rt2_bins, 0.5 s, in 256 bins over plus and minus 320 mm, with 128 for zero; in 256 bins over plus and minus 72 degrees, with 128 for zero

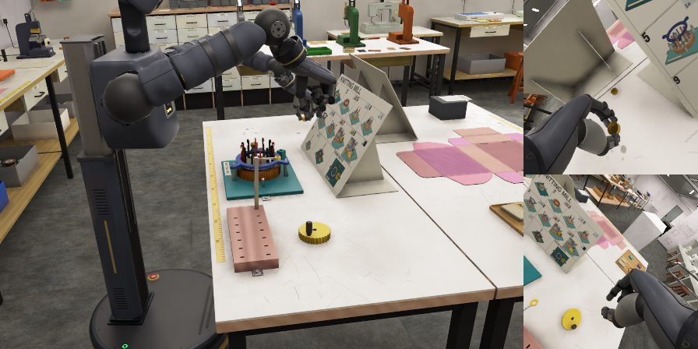R 546 -374 319, 0 0 -100, 91 42 0, 4, tips 15 33 125, 16 61 125, 6 43 74, -10 40 66, -21 39 59. L 559 370 75, 1 0 -100, -99 -12 -1, 18, tips 14 -31 124, 24 -64 125, 6 -63 125, -10 -43 56, -22 -42 51. Base. Camera 480 -1386 629, -5 91 -41, 100 4 -3

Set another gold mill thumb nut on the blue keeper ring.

0 128 128 128 128 128 128 244 128 128 128 128 128 128 128 128 128 128 128 128 128 128 128 113 76 135 128 128 93 246 128 128 128 128 128 128 128 128 128 128 128 128 128 128 128 128 128 128
